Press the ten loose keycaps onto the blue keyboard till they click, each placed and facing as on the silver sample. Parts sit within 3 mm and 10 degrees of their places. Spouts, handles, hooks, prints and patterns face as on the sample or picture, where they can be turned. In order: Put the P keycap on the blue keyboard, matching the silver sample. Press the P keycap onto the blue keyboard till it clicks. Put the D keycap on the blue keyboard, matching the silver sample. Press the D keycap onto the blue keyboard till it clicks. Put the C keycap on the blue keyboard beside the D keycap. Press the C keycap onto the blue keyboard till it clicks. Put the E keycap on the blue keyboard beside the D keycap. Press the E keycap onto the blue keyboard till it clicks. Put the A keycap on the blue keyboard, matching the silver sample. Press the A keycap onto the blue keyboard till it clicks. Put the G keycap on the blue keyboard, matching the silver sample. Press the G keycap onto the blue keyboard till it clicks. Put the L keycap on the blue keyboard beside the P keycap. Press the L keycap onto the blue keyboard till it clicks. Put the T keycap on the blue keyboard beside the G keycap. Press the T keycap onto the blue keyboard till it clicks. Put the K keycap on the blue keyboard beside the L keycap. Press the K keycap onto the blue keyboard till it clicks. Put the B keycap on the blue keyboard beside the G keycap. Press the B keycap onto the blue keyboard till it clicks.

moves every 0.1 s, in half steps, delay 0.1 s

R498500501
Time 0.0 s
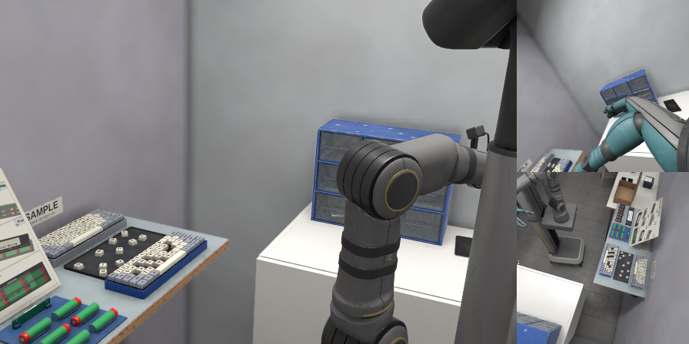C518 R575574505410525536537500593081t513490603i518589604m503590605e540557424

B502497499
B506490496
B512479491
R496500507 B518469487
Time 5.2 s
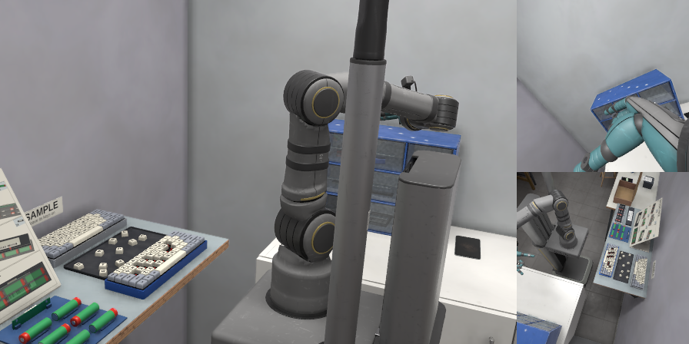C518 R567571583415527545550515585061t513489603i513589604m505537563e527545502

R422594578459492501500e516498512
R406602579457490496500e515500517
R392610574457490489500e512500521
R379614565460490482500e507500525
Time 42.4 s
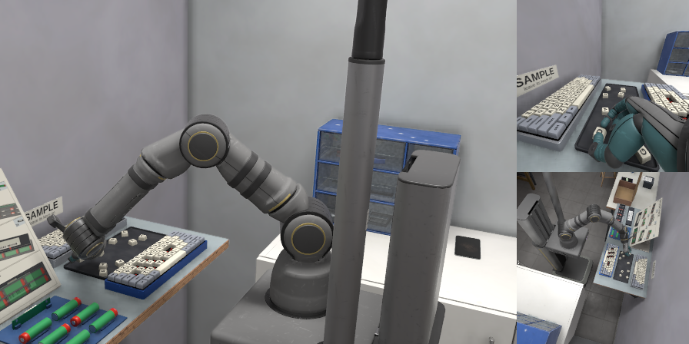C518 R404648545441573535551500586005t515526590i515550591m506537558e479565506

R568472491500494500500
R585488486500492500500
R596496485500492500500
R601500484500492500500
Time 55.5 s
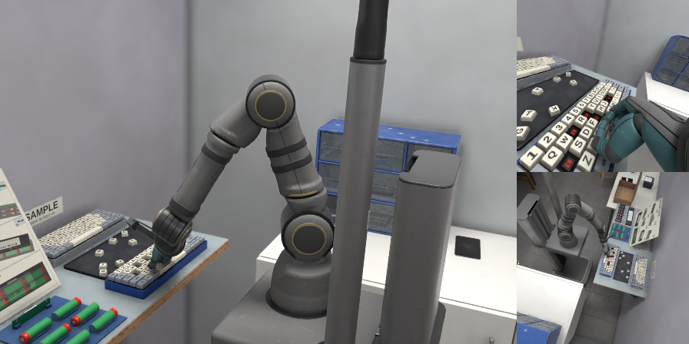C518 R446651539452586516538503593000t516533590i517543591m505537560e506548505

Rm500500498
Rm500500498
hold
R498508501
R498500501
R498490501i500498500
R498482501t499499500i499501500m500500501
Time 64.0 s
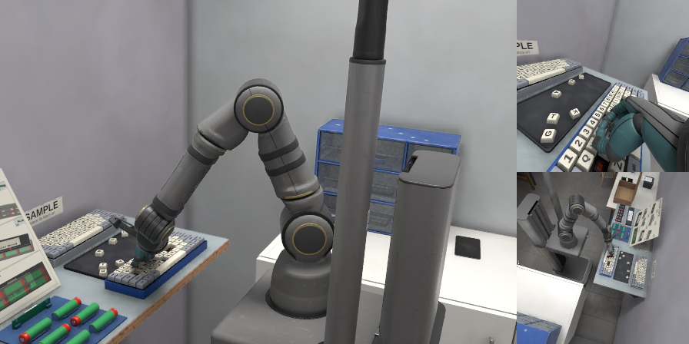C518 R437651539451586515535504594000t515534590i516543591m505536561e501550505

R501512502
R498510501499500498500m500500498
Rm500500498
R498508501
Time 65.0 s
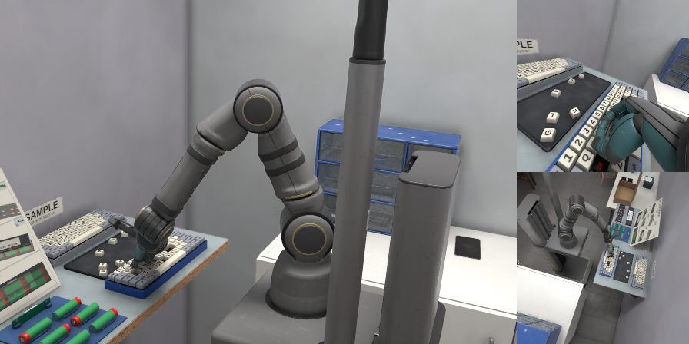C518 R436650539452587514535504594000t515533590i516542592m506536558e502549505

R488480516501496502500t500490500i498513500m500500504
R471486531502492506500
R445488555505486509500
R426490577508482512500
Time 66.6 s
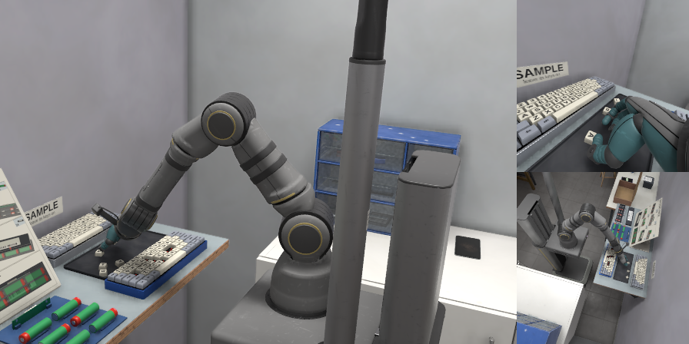C518 R411653563438578509514500599010t515523590i514556592m506536562e486560513

R487518504
R492514502t500502500i500497500
R497510503t500505500i501495500
hold
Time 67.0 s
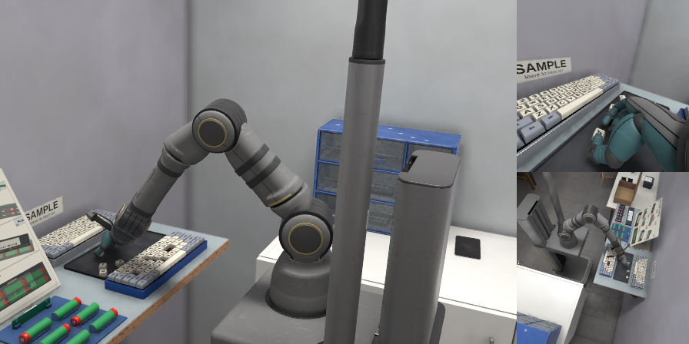C518 R408656563438578509514500599009t515524590i515554592m506536562e483562512

R500502500i501495500
Rt500499500i500497500
Rt500499499i500498499
Rm500500498
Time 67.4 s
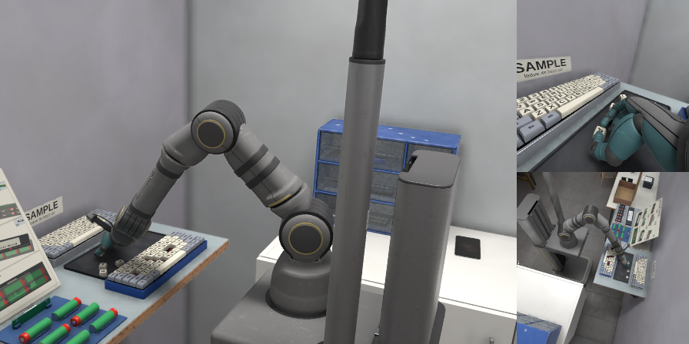C518 R408656563438578509514500599005t515526591i515551592m506536562e483562512

Rt500502499i500498499
R501498502m500500497
R501484502
R501468502500498500500m500500498
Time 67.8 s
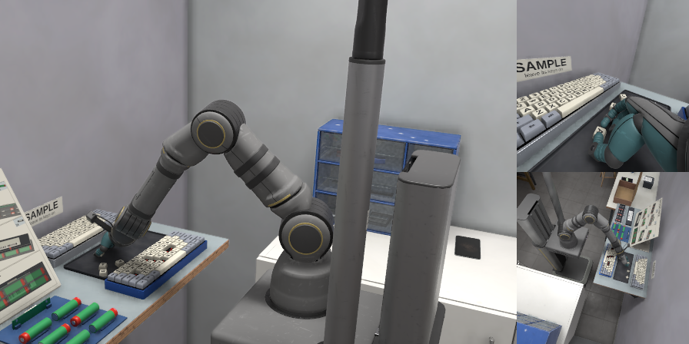C518 R408656563438578509514500599005t515526590i515550592m506536559e483562512

R501448502500490500500t500503499
R501440502500478500500
R501452504500460500500
R502472501500444500500e550476550
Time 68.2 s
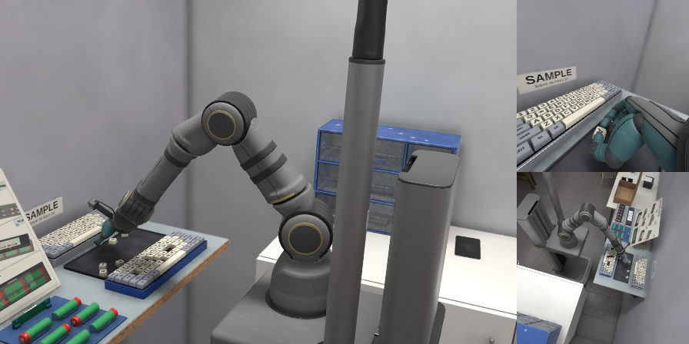C518 R408646563437577501501500600005t515526590i515550592m506536558e490556513

R504492499498434501500
R505496496498432501500
R508500492498432501500
R511500488498432501500
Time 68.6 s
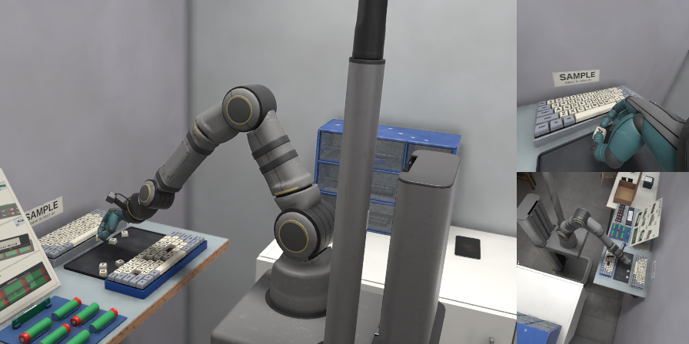C518 R409646561443578475461500592005t515526590i515550592m506536558e500555529

R512498484498432501500
R514494482499430502500
R517492479499430502500
R519488480499430504500
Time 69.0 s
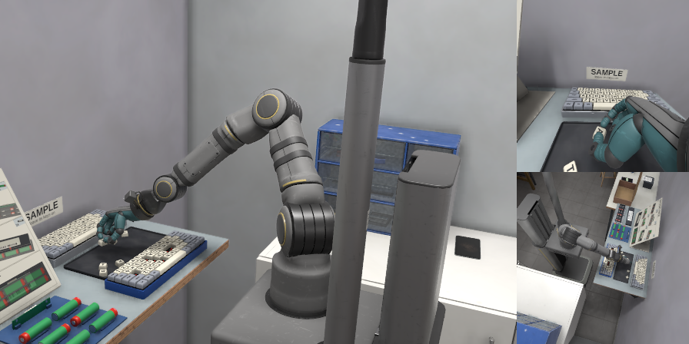C518 R413646556460579453425502566005t515526590i515550592m506536558e517567554

R521488479499430504500e577646597
R524492475499430504500e548638567
R526496468497430503500
R527498463498430501500
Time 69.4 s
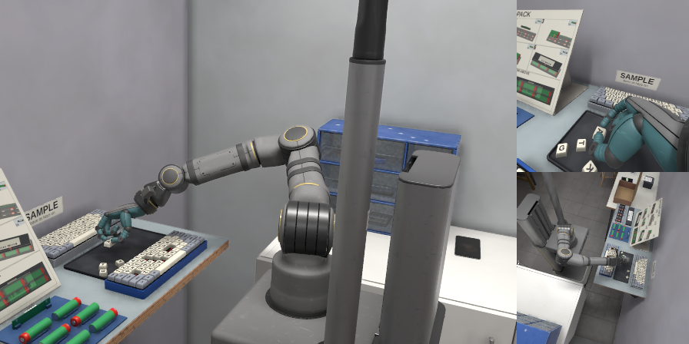C518 R417645552480578441406500533005t515526590i515550592m506536558e527586566

R528498461498430501500
R532498458498430501500
R533500455498430501500
R534500453499430498500
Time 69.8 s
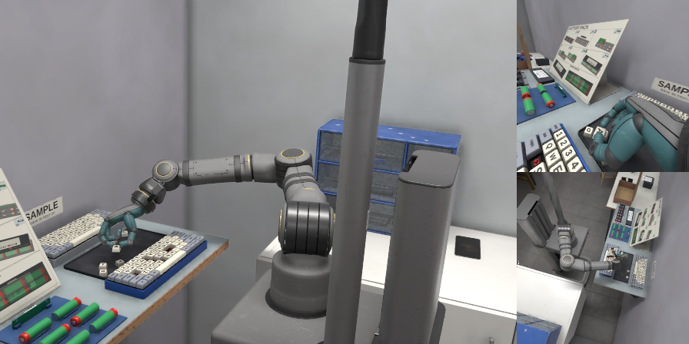C518 R425645544510578438401500484005t515526590i515550592m506536558e523602570

R536500450499430498500
R536500450499430498500
R535500455500430500500e441518490
R530500458500430500500
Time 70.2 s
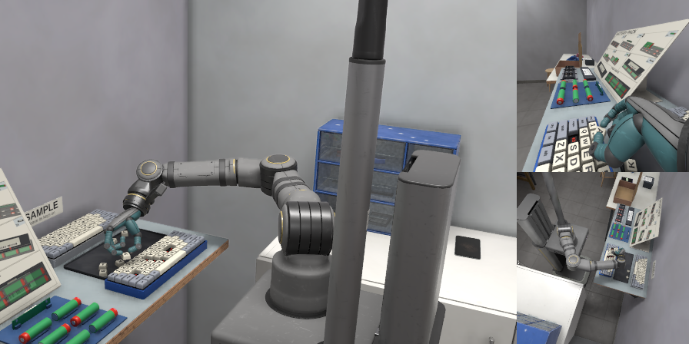C518 R432645535536578448418500443005t515526590i515550592m506536558e513605569

R525502464500430500500
R522506469499430498500
R516510477499442498500
R512514484500458500500
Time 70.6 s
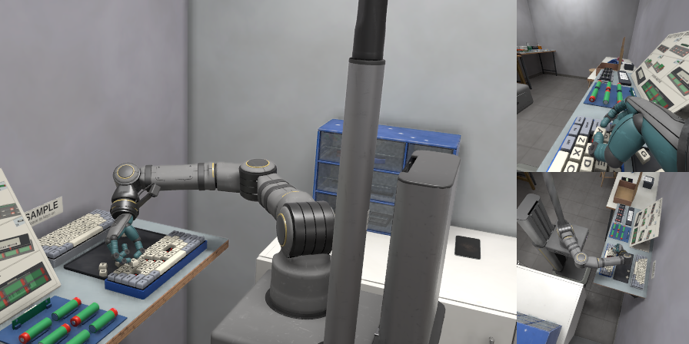C518 R437646530555577468450500414005t515526590i515550592m506536558e501607565

R506514492500476500500
R503514497
hold
R500504500
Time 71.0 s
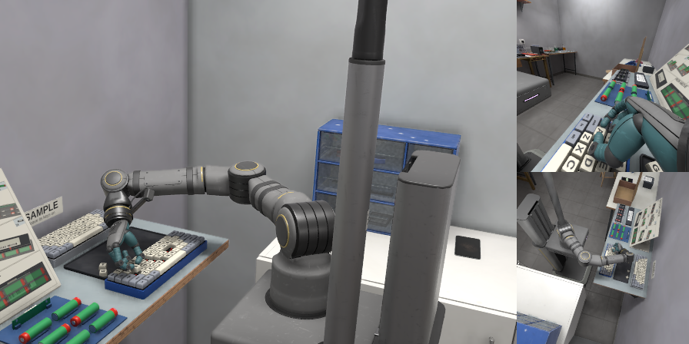C518 R438648529558577474459500409005t515526590i515550592m506536558e497608563

hold
hold
R500502500500494500500
R501504498500488500500
R501508498500488500500
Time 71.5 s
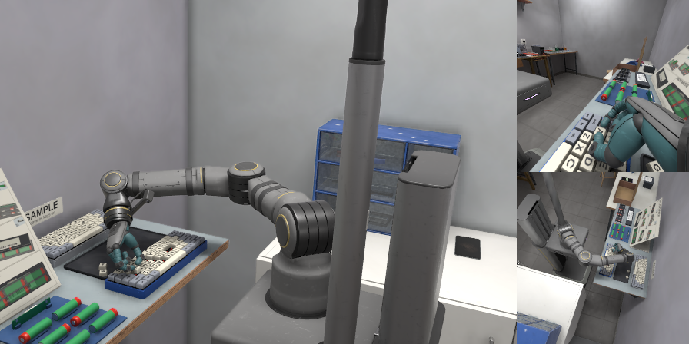C518 R438649529558577476462500407005t515526590i515550592m506536558e496608563

R500510500i501497499
R500508500
R500504500t500502500i500498499
Rt500501500i500499500
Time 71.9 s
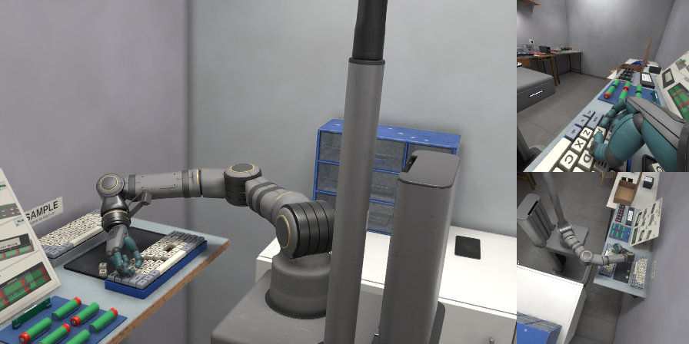C518 R438651529559577478465500406005t515526590i515550592m506536558e495609562

Rt500499500i500501500
Rt500498500i500502500
Ri499503500
Rt500499500i499503500m500500502
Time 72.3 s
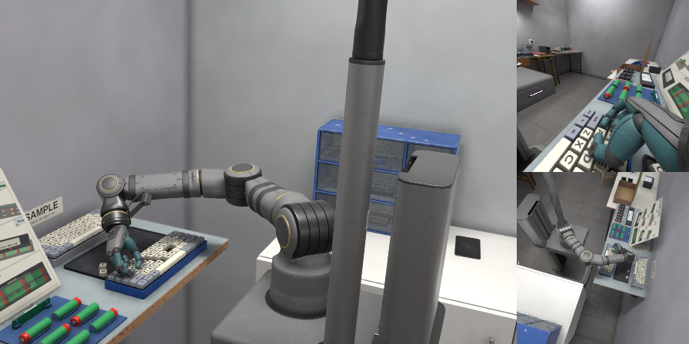C518 R438651529559577478465500406007t515525591i515552592m506536558e495609562

Rm500500503
R500498500501500502500m500500504
R500496500504500505500t500503500i500496500
R502492499507500510500t500505500i501494500e515496508
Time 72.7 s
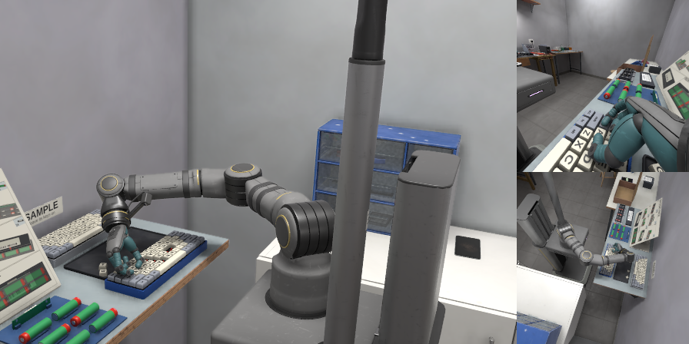C518 R438650529558578478465500406007t515525590i515553592m506536562e496608562

R504492499511500516500
R503494497511500518500i501494500
R504496499511500516500i501494499
R502498499507500510500t500502500i500495499
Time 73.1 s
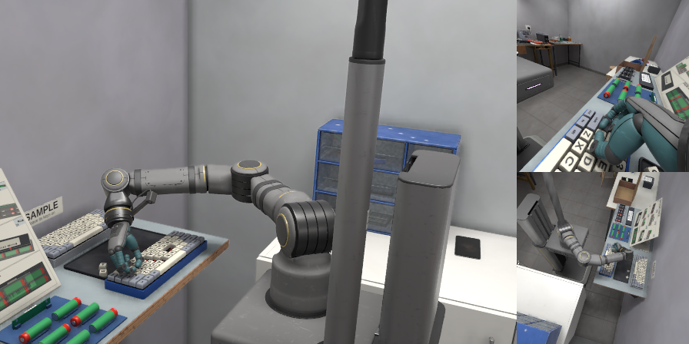C518 R438650528550585484465503407000t515529591i516545592m506536562e500606564

R500500500t500503500i500497499
R500504500501500502500t500504500
R500506500t500504500i500499500
R500510500t500505500
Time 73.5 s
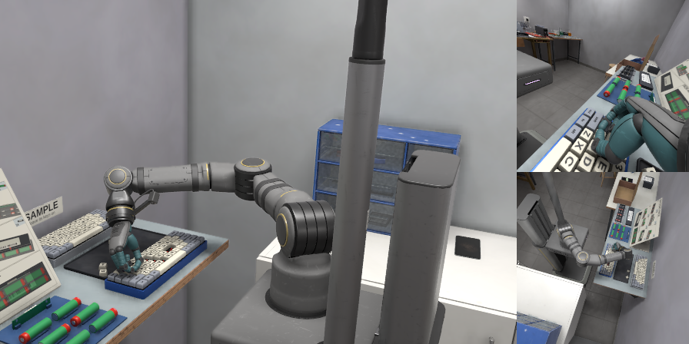C518 R438650528548586485465503407000t515533591i516543592m506536562e501606565

R500510500t500501499
R500510500t500502498i500497498m500500499
R500512500m500500498
R500512500m500500497
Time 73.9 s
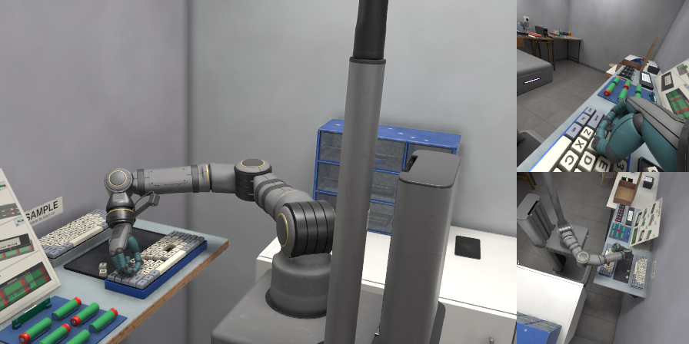C518 R438651528548587485465503407000t515533590i516543591m506536561e501606565

hold
Ri500498500m500500498
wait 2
R501500502
R501490502m500500499
R501482502t500499500i500502500m499500500
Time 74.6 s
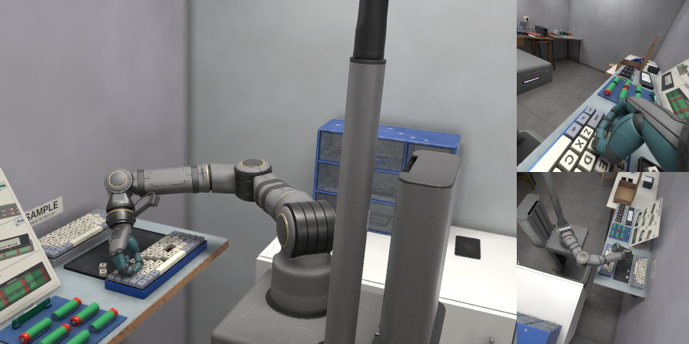C518 R438651528548587485465503407000t515533590i516542591m506536558e501606565

R500476500t500494501i499509500m500500502
R495480504499510498500t500490501i499513500m500500504
R486486510497522497500i498511501m500500504
R474488520494540493500
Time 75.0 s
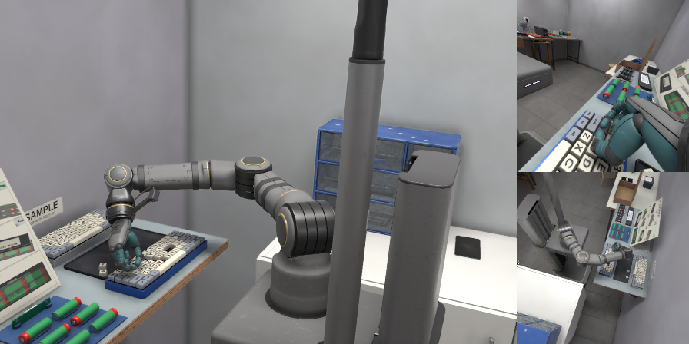C518 R438648529548586483461504408006t515526591i515552591m506536561e501604565

R464488527491554490500e517506508
R453490534491564490500e519510509
R449494539489568491500
R447498540488568493500
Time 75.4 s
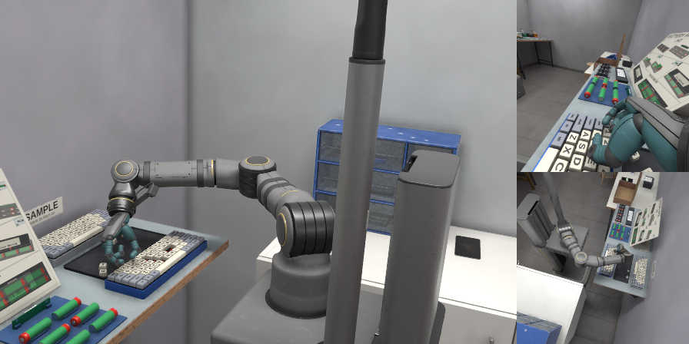C518 R432646532545583466437502423010t515523591i514556592m505536562e504605566

R447502540486568494500
R452510536486566496500
R457520533486564496500
R470528525489554499500
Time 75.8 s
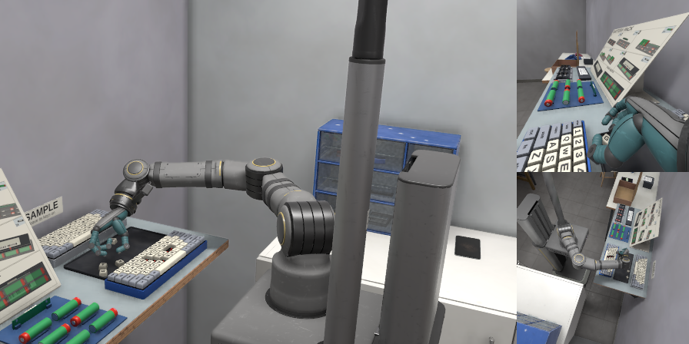C518 R421646539526576441408501461011t515523591i514556592m505536562e510607568

R478532517492538500500
R488524510496522501500
hold
R500502500500502500500
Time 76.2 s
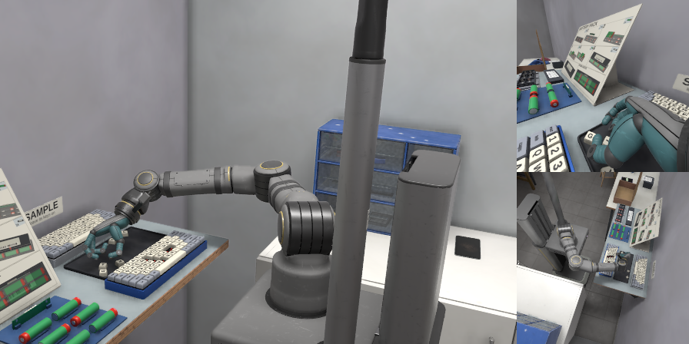C518 R416651542512573433401500483011t515523591i514556592m505536562e513609569

hold
hold
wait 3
R498500499
hold
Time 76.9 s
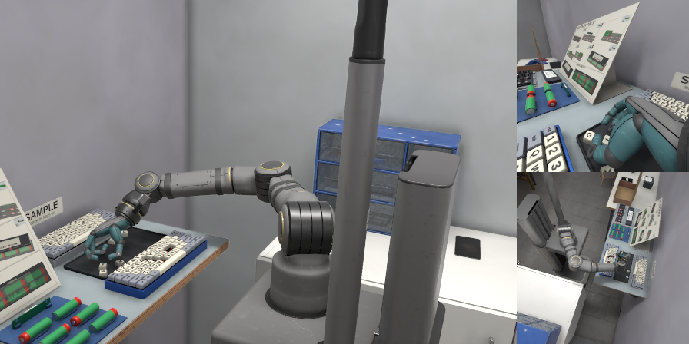C518 R416651542512573433401500483011t515523591i514556592m505536562e513608569

hold
hold
R504504491
R505512480500502500500e511510503
R506516476
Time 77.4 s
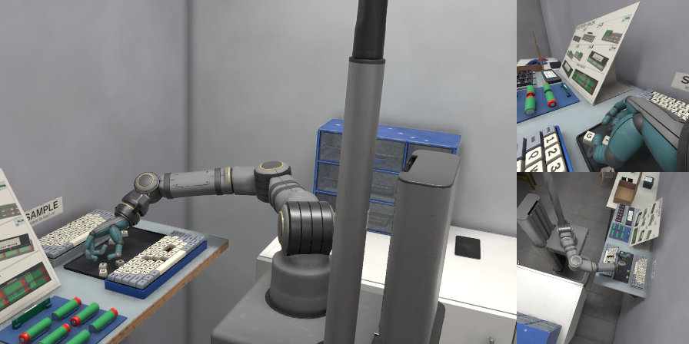C518 R416652541512573433401500483011t515523591i514556592m505536562e514609569

R504518478500502500500
R504516484
R502514491t500503500i500497500
R501510498t500505500i501495500
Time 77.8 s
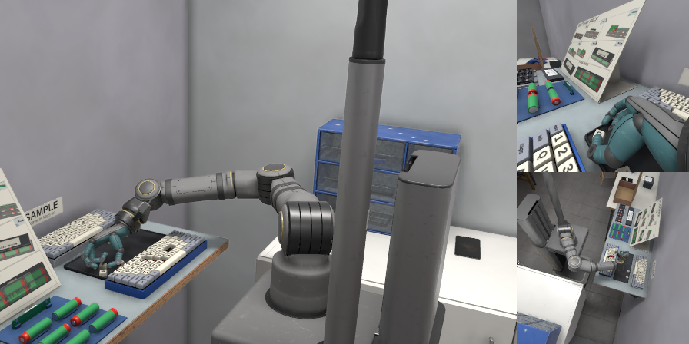C518 R417655537511573433401500484011t515523591i514556592m505536562e515610570

Ri501495500
R500502500i501495500
Ri500495500
Rt500499499i500498499
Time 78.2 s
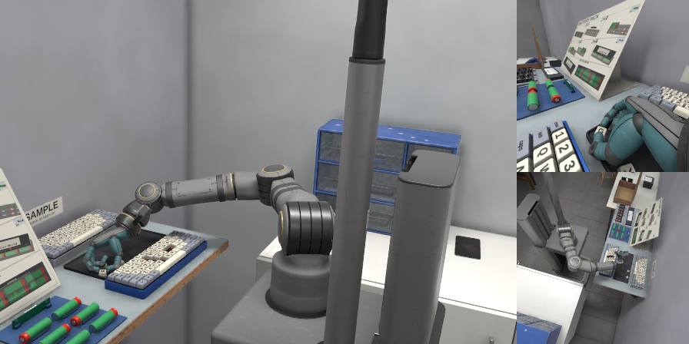C518 R417656537511573433401500484004t515527591i515551592m505536562e515611570

Rt500500498i500498498m500500498
Rt500503498i500497498m500500497
R500498500
R500484500m500500498
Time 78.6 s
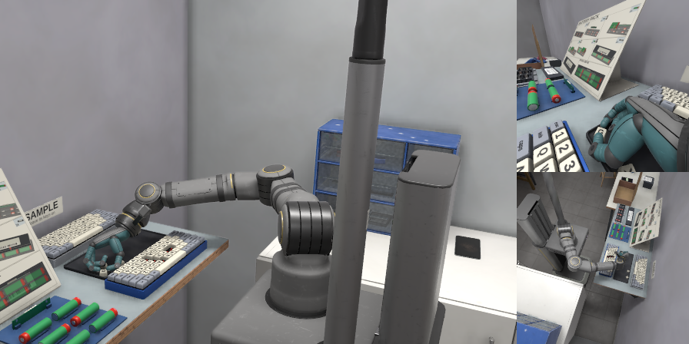C518 R417656537511573433401500484005t515526590i515550592m505536560e515611569

R500466500m500500498
R500448500
R504440501
R516452506500508500500
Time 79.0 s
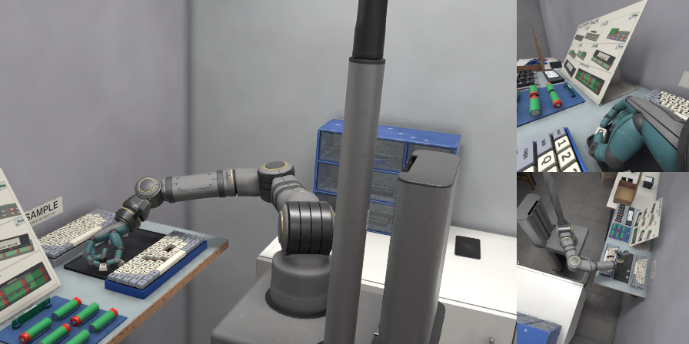C518 R417650537511573433401500484005t514526590i515550592m505536558e515606570

R534472511500520500500
R564490521500536500500
R592496530500550500500
R607502534500558500500e659452474
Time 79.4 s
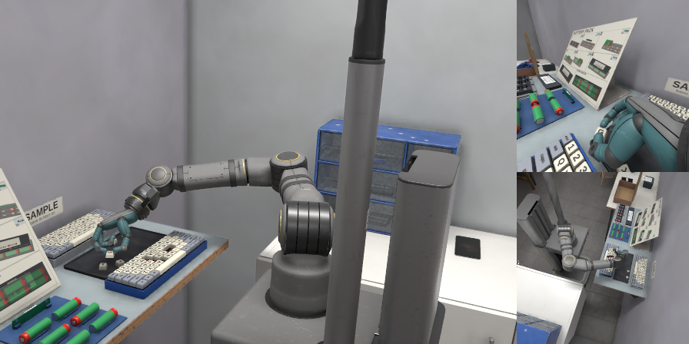C518 R425645540500573432400500499005t514526590i515550592m505536558e532599570

R606506530498558501500e646448457
R586512524498546501500e610456454
R561516516499534498500e572466461
R532518510499518498500e533482478
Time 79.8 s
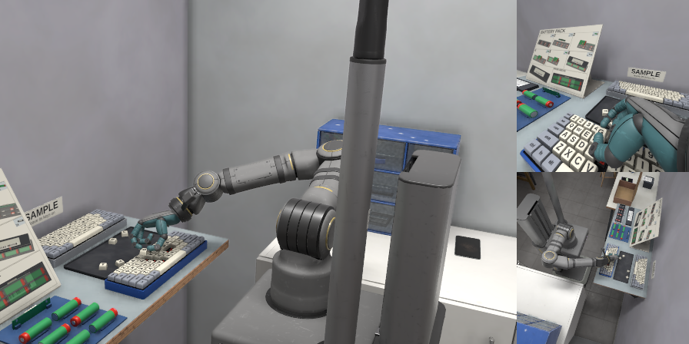C518 R442646545477573436406499533005t514526590i515550592m505536558e554591562

R512514505e512496492
R501508502
hold
hold
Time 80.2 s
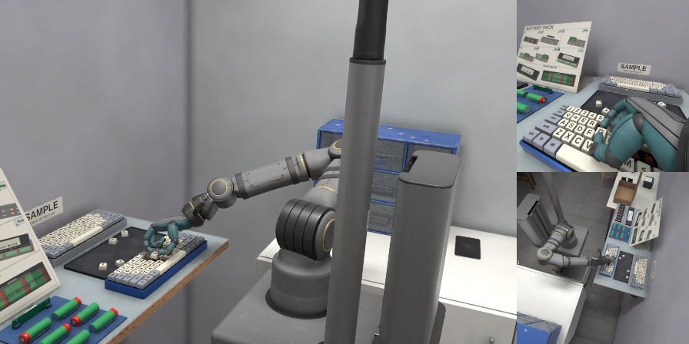C518 R445648546474573437408500538005t514526590i515550592m505536558e556590561

hold
R498502499500494500500
R499506498500488500500
R499508498
R498510501500494500500
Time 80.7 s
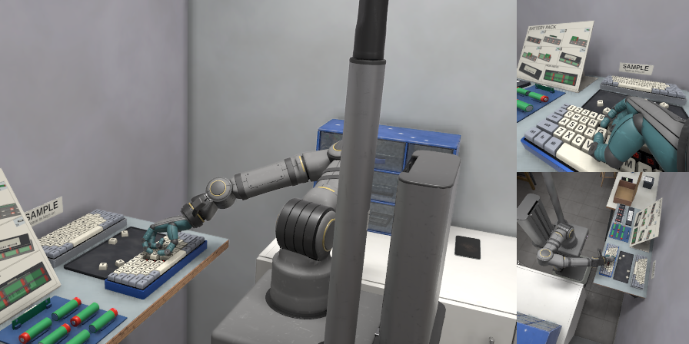C518 R445649545477573436406500534005t514526590i515550592m505536558e555593562

R498508501
R498506501t500502499
Rt500501500i500499500
Rt500499500i500501500
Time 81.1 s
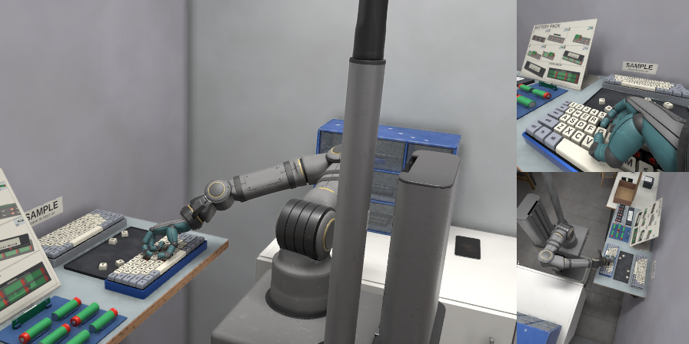C518 R445651545478573435405500532005t514526590i515550592m505536558e555594563

Rt500498500i500502500
Ri500502500
Rt500499500i500503500m500500502
Rm500500503
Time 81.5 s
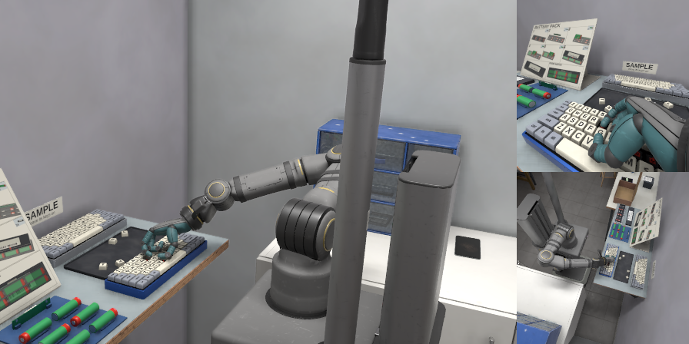C518 R445651545478573435405500532007t514524590i515552592m505536558e555594563

R500498500503500497500t500501500m500500503
R498494499507500496500t500503500i500497500m500500503
R498492499516500491500t500505500i500495500
R497492497522500490500i500495500
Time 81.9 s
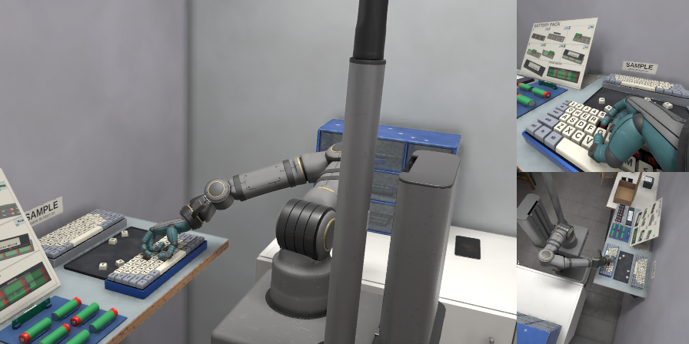C518 R445650545479575438405501533006t514526590i515552592m505536562e553590562

R497494497525500487500i500495500
R497496497523500487500i501494500
R498498499516500491500t500502500i501494499
R498502501t500503500
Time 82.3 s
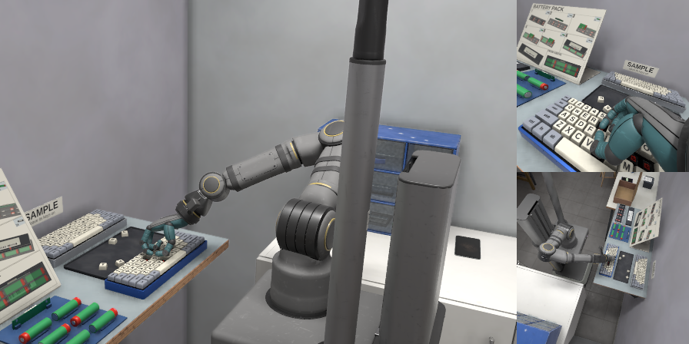C518 R445649545486585450406503533000t514529591i516546592m505536562e548577558

R499504502504500499500t500504500
R499508502t500504500
R500510500t500504500i500499500
R500510500t500500499
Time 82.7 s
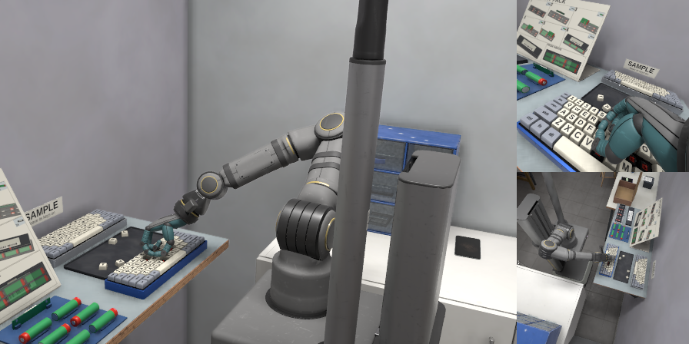C518 R445650545486587452406503533000t514533591i516543592m505536562e547576558

R500510500t500502498i500497498m500500498
R500512500
R500512500m500500497
Ri500498500
